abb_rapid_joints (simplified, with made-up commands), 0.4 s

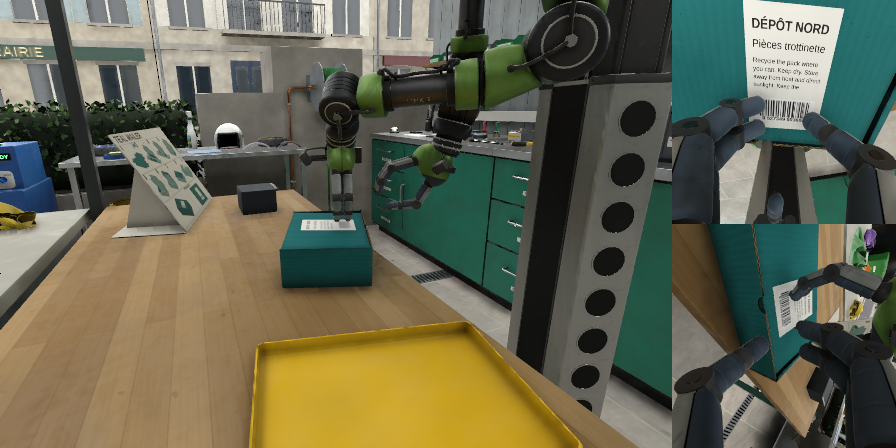R joints -70 -14 97 -15 -78 72, 320 43 135, 82 1 -57, 57 1 82, 26, tips 0 -22 145, 12 21 146, -12 21 147. L joints -18 -4 89 39 -75 101, 415 45 106, 0 0 -100, 1 -100 0, 33, tips 0 26 145, 12 -25 147, -12 -24 146. Torso joints 830. Base. Camera 431 825 316, 0 -96 -29, -100 1 -2
T_ROB_R: MoveAbsJ [-70.0,-14.2,97.2,-14.7,-78.1,71.9], v10, fine, tool0;
T_ROB_R: g_MoveTo 26.0;
T_ROB_R: Set_thumb [0.0,-22.2,144.9];
T_ROB_R: Set_index [11.5,20.9,146.4];
T_ROB_R: Set_middle [-11.5,20.9,146.6];
T_ROB_L: MoveAbsJ [-17.7,-4.1,89.4,39.1,-74.6,101.3], v10, fine, tool0;
T_ROB_L: g_MoveTo 33.1;
T_ROB_L: Set_thumb [0.0,25.6,145.4];
T_ROB_L: Set_index [11.5,-25.0,146.8];
T_ROB_L: Set_middle [-11.5,-24.2,146.1];
Set_torso [829.9];
Set_base [0.0,0.0,0.0];

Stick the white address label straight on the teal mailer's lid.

T_ROB_R: MoveAbsJ [-71.2,-14.7,98.7,-14.7,-79.2,72.8], v20, fine, tool0;
T_ROB_R: g_MoveTo 26.1;
T_ROB_R: Set_thumb [0.0,-22.8,144.6];
T_ROB_R: Set_index [11.5,20.4,146.3];
T_ROB_R: Set_middle [-11.5,20.7,146.5];
T_ROB_L: MoveAbsJ [-17.9,-4.1,88.8,39.2,-73.9,101.0], v10, fine, tool0;
T_ROB_L: Set_thumb [0.0,25.9,145.5];
T_ROB_L: Set_index [11.5,-24.9,146.9];
T_ROB_L: Set_middle [-11.5,-23.8,146.8];
Set_base [0.2,0.0,0.0];
